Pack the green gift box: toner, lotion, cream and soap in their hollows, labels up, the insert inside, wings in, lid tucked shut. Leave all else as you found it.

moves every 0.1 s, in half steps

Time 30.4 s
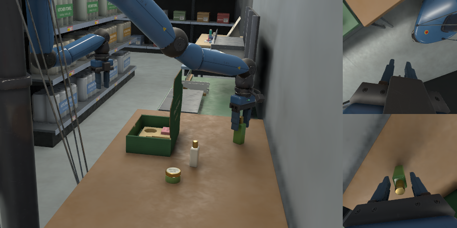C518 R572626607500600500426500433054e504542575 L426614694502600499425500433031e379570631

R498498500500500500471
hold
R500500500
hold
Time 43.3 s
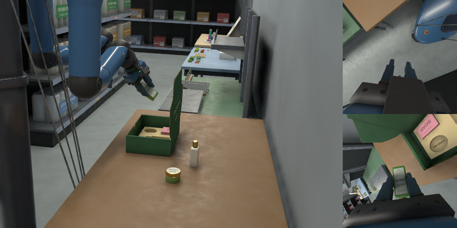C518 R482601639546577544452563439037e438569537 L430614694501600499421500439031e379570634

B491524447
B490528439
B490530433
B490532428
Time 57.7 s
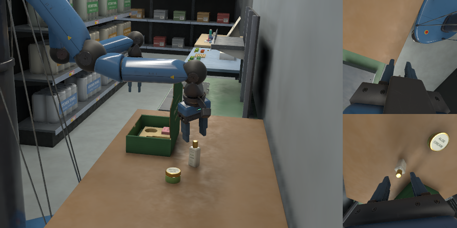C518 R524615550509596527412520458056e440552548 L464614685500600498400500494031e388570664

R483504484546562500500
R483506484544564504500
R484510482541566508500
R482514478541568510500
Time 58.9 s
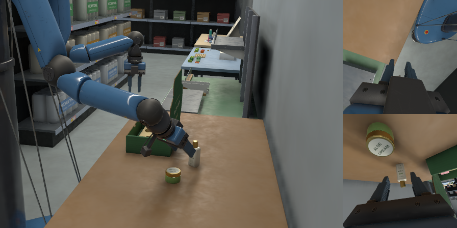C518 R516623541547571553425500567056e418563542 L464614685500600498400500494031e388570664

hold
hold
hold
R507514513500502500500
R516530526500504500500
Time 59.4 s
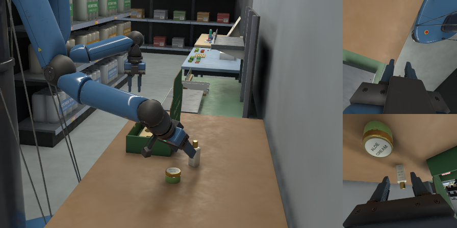C518 R517626543547571553426500567056e419563543 L464614685500600498400500494031e388570664

R522536528500504500500
R524534526
R520532524
R518526522
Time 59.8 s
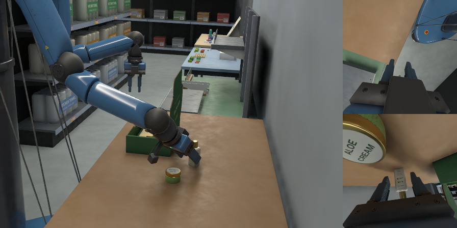C518 R522633549548571552427499568056e424560543 L464614685500600498400500494031e388570664

R509516511
hold
hold
R498498500500500500471
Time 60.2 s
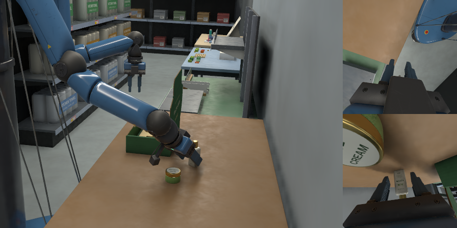C518 R523634549548571552427500568056e426559543 L464614685500600498400500494031e388570664

hold
R500500500
hold
hold
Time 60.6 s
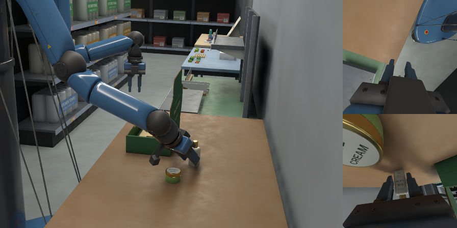C518 R523634549548571552427500568032e426559543 L464614685500600498400500494031e388570664

hold
hold
hold
R500500500500500500495
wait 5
R498478500
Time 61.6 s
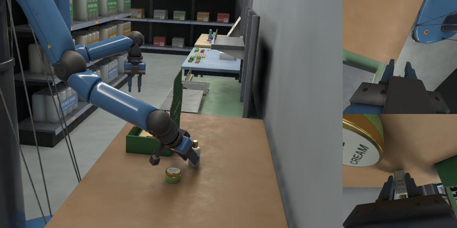C518 R523634549548571552427500568031e427559543 L464614685500600498400500494031e388570664

R492460495496498498500
R481462486481486492500
R466472479463474485500
R448484473448464479500
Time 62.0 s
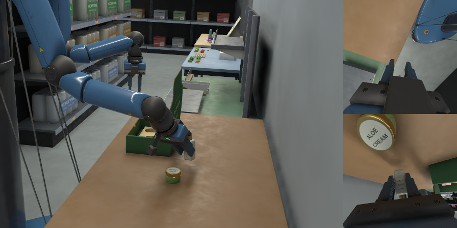C518 R518627546547577543419519556031e418563546 L464614685500600498400500494031e388570664

R436496470438458478500
R434494480436454478500
R434486496436454478500
R438476516436452480500
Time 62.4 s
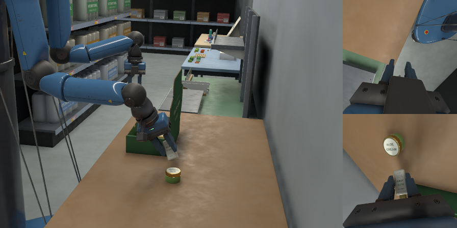C518 R503625543549585519413549508031e400569553 L464614685500600498400500494031e388570664

R444466537436450480500
R453458554439450482500
R462456569443450485500
R471460580447450487500
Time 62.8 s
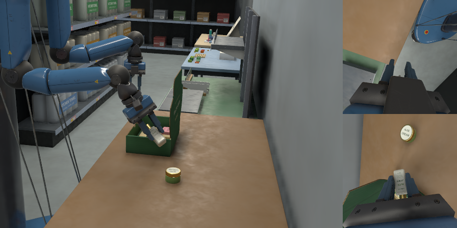C518 R493615556556583500427549452031e382569557 L464614685500600498400500494031e388570665

R480468585449450489500
R490480589448450493500
R497494592448452495500
R507508593450454499500
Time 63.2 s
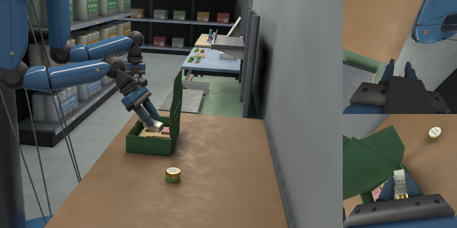C518 R491612576562578489455524414031e379569555 L464614685500600498400500494031e388570664

R514522590451458504500
R519532582455464508500
R519536572457468508500
R519532558465476509500
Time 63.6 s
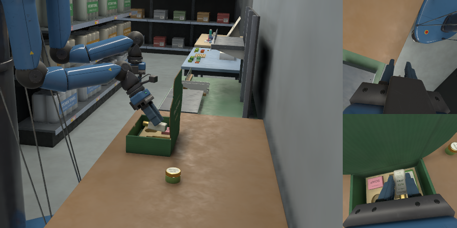C518 R495619593562576479479490403031e391569560 L464614685500600498400500494031e388570664

R516526542475484508500
R510514521487490505500
hold
hold
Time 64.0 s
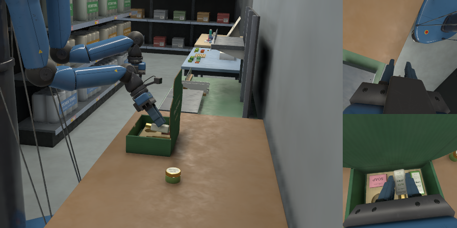C518 R497622597561576476486481403031e397569565 L464615685500600498400500494031e388570664

hold
hold
R500500502
hold
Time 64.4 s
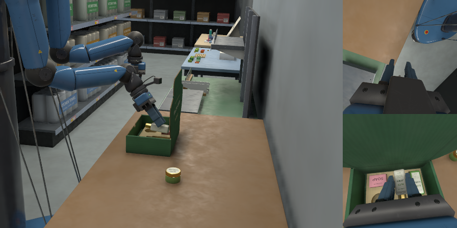C518 R497622597561576476485481403031e397569565 L464614685500600498400500494031e388570664

hold
hold
R502514500498500498500
R504528502498502498500
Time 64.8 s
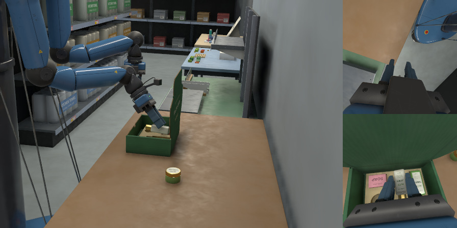C518 R498624597561575475485480403031e398569565 L464614685500600498400500494031e388570664

R504530502
R502524500
R504514500
R506504501
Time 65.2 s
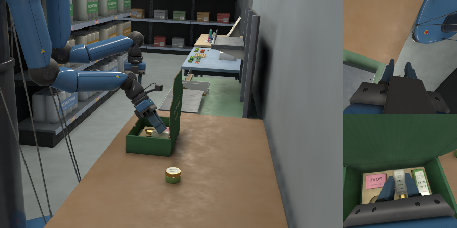C518 R499629598561575475484480403031e399568566 L464615685500600498400500494031e388570664

R506500503502500498500
R502502504507500493500
R498508500519500486500
R495514493532498481500
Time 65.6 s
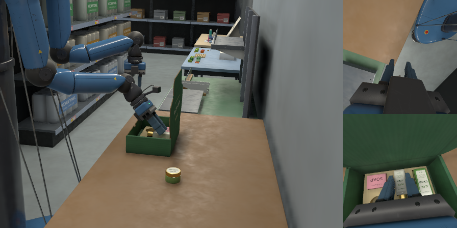C518 R499630598567573483483492402031e397569565 L464615685500600498400500494031e388570664

R495514493523500486500
R494512495509500495500
R498508500
hold
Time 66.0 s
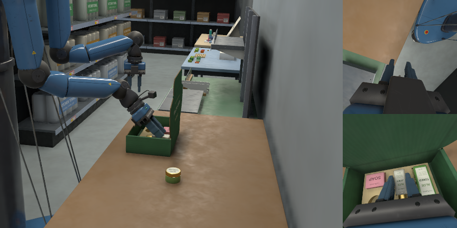C518 R498633597570571488484500401031e393569561 L464614685500600498400500494031e388570664

hold
hold
hold
hold
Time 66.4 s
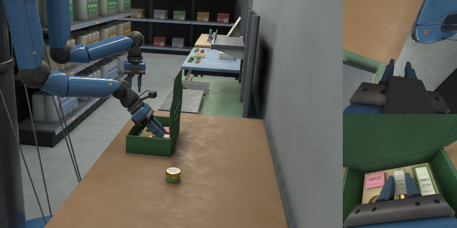C518 R498633597570571488484500401031e393569562 L464614685500600498400500494031e388570664

R500498498
hold
hold
R500498500500500500511
hold
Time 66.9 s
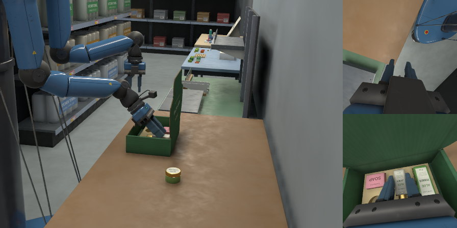C518 R498632597570571488484500401031e393569561 L464614685500600498400500494031e388570664

hold
hold
hold
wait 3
R492476499
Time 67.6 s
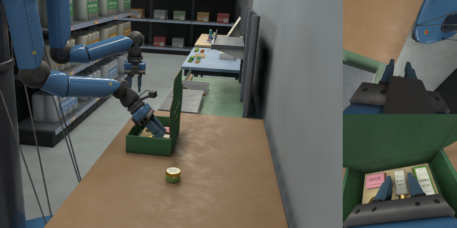C518 R498632597570571488484500401042e393569561 L464614685500600498400500494031e388570664

R486452497500502500530
R484442480502504500500
R484446456502508500500
R485456428500516500500
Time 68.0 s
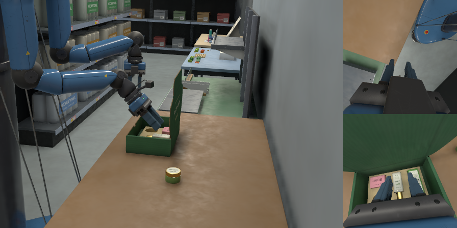C518 R495621592569571487480501402049e387570558 L464615685500600498400500494031e388570664

R487468406500520500500
R490482393500524500500
R490492389500524502500
R494502387500526504500
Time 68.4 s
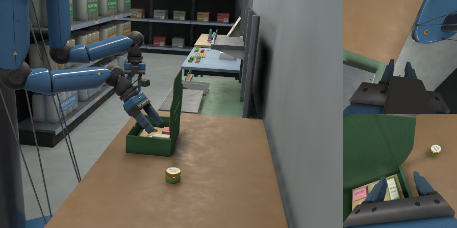C518 R492616570565572476464501407072e380569554 L464614685500600498400500494031e388570664

R498508387499526506500
R508516390499526506500
R518520393502526504500
R531518400502526504500
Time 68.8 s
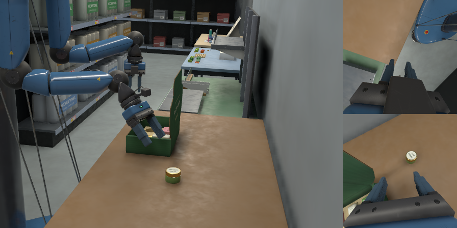C518 R493619546557575465447500415072e381569556 L464614685500600498400500494031e388570664

R542516412502526504500
R543514430502522502500
R537512449502516502500
R521506472
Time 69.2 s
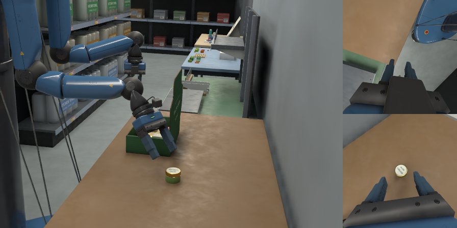C518 R502623530548577458434500425072e394569557 L464614685500600498400500494031e388570664

hold
hold
hold
hold
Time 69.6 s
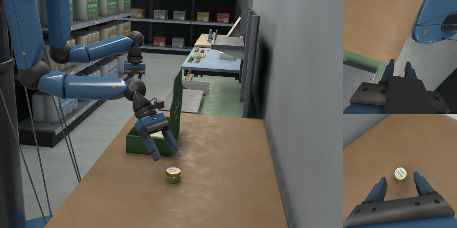C518 R502623529548577458434500425072e395569557 L464614685500600498400500494031e388570664

hold
hold
hold
R511516493
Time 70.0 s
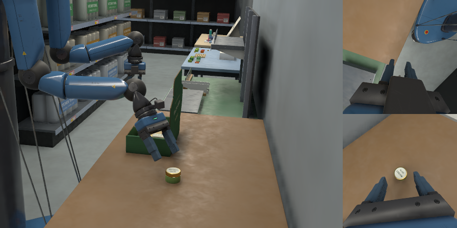C518 R503623529548577458434500425072e395569557 L464614685500600498400500494031e388570664

R520534484500502500500
R524540478
R524536480
R520534482
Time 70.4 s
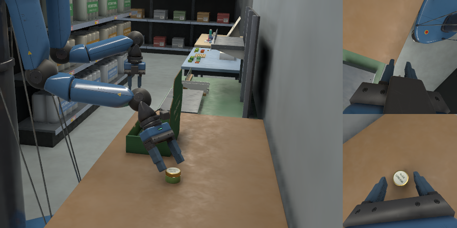C518 R507631525548577457433500426072e402568556 L464614685500600498400500494031e388570664

R518528484
R509516491
hold
hold
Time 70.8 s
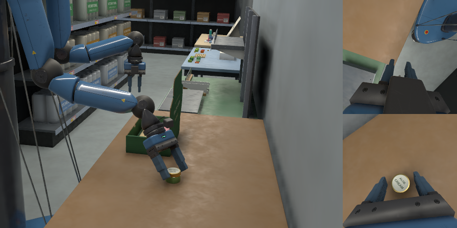C518 R510635522548577457433500426072e405568555 L464614685500600498400500494031e388570664

R500498500500500500471
hold
hold
hold
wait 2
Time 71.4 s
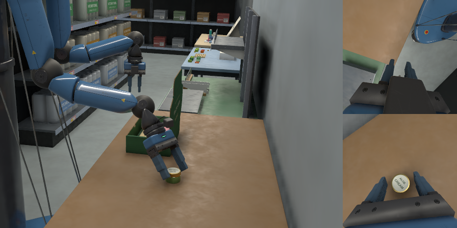C518 R510635522548577457433500426072e405568555 L464614685500600498400500494031e388570664

hold
hold
hold
hold
hold
R500500500500500500495
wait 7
R500500502
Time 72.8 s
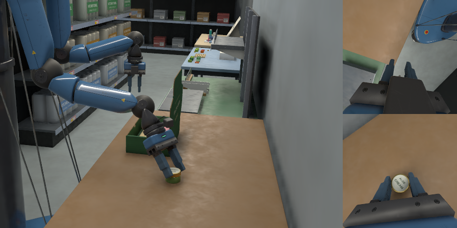C518 R510635522548577457433500426047e405568555 L464614685500600498400500494031e388570664

hold
hold
hold
R498478502 L524492482488502499500
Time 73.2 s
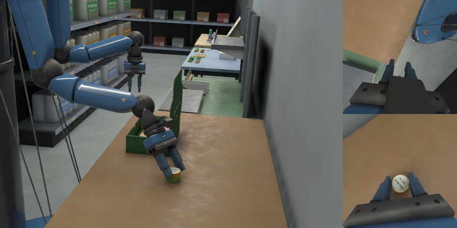C518 R510635523547577457433500426047e405568555 L464614684500600497400500494031e388570664

R493456507500498500500 L549482464476504498500
R480448522502494500500 L567474452466506497500
R466450537502488502500 L576472443460506496500
R455454556504484502500 L582466439458508496500
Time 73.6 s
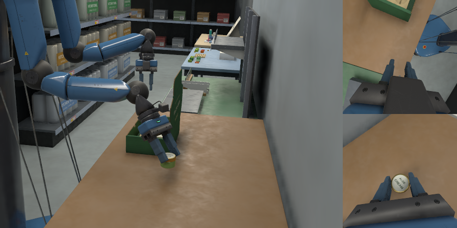C518 R504623529550578461438501422047e397569556 L480609673502596471400501498031e401569668

R447458569506484503500 L584462439460508496500
R448464580504484504500 L584458441466508497500
R456468586504482504500 L584456441472510499500
R463474591506482503500 L584456441476510502500
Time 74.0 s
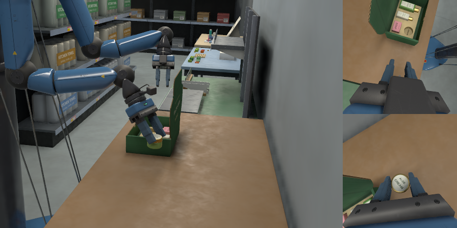C518 R494615547552580471449502414047e385570557 L498600660499586449400502506031e419564672

R471478596506480503500 L582456441478510502500
R477484600504480500500 L573458445482512502500
R478490602504480500500 L567462446486512505500
R482496603506480503500 L553474451489510505500
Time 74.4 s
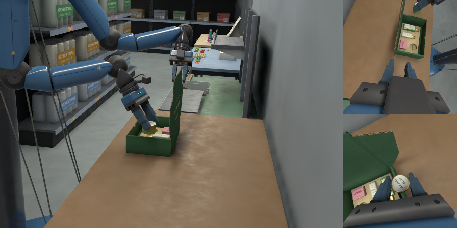C518 R488612569555581481462504408047e380569555 L514591647491578439401500514031e438555672

R484502603506482503500 L538484459492508503500
R488510605504482504500 L518492476
R492518606503482506500 L505496494
R496524604503484506500
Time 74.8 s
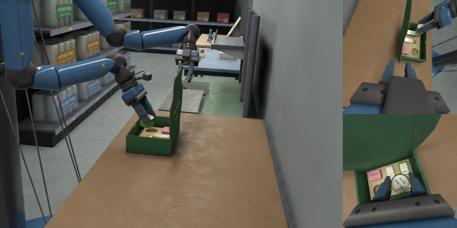C518 R486615591554584490474505404047e385570556 L517590643488577437401499517031e445550671

R501526600501486508500
R507528593499488510500
R512528585497490512500
R512524569495492510500
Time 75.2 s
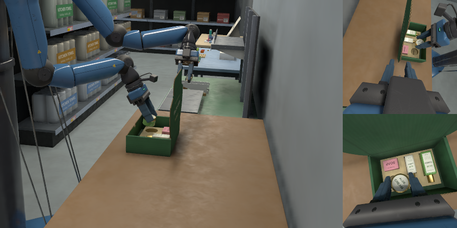C518 R488621611548587493482502402047e396569564 L517590643489577437401499517031e445550671

R511518551497494508500
R505510529
R501502508500498502500
R498498500
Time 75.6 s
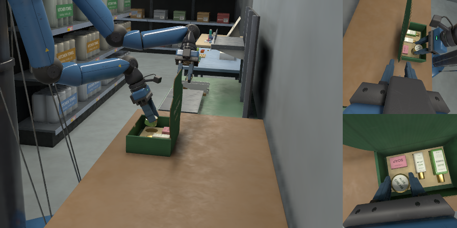C518 R489624616546589493484500401047e401568569 L517590643489577437401499517031e445551671

hold
hold
L500500500
hold
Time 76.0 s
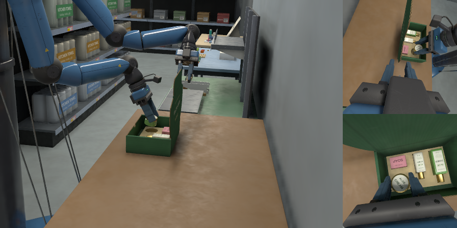C518 R489623616546589493484500401047e401568569 L517590643489577437401499517031e445551671

hold
R502512498500502500500
R504526498
R504528500
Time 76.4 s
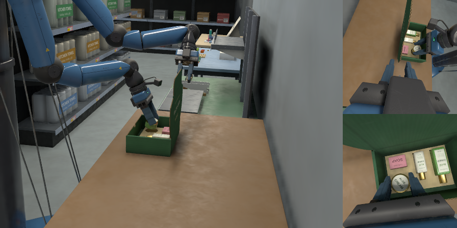C518 R490627616545589492483500401047e402567570 L517590643489577437401499517031e445551671

R502524500
R504514498500500496500
R508506499499500492500
R502506500496500480500
